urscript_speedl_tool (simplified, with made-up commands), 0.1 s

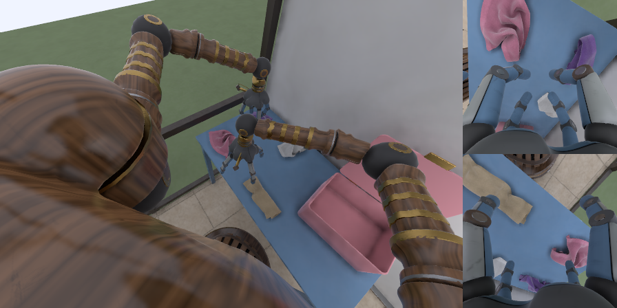R 55 735 402, 0 100 0, -42 0 91, 195, tips 0 -110 179, 110 0 179, 0 110 179, -110 0 179. L 125 685 675, 0 100 0, -20 0 98, 60, tips 0 39 179, 40 0 179, 0 -40 179, -40 0 179. Base. Head 35 58. Camera 1684, 0 85 53, 100 0 0

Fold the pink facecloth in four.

right: speedl(in_tool([0.007, 0.055, 0.018, 0.01, 0.00, 0.09]), a=5)
right: rq_move(7)
right: set_thumb([0.000, 0.050, 0.000])
right: set_index([-0.050, 0.000, 0.000])
right: set_middle([0.000, -0.050, 0.000])
right: set_ring([0.060, 0.000, 0.000])
left: speedl(in_tool([0.000, 0.000, 0.000, 0.00, 0.00, 0.00]), a=5)
left: rq_move(177)
left: set_thumb([0.000, 0.000, 0.000])
left: set_index([0.000, 0.000, 0.000])
left: set_middle([0.000, 0.000, 0.000])
left: set_ring([0.000, 0.000, 0.000])
set_base([0.000, 0.000, 0.00])
set_head([0.00, 0.00])
